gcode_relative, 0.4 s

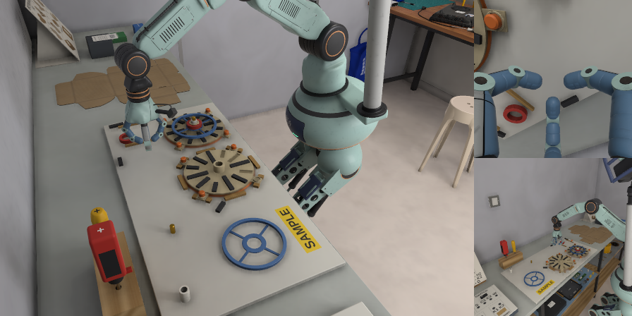R 572 124 69, 0 0 -100, 88 47 0, 29, tips 0 -23 133, 20 11 133, -19 11 132. Base. Camera 603 1040 678, -25 -76 -60, -95 32 0

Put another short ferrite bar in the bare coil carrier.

G91 G1 X69.1 Y-10.6 Z0.0 A0.2 B0.2 C-20.1 S28.9
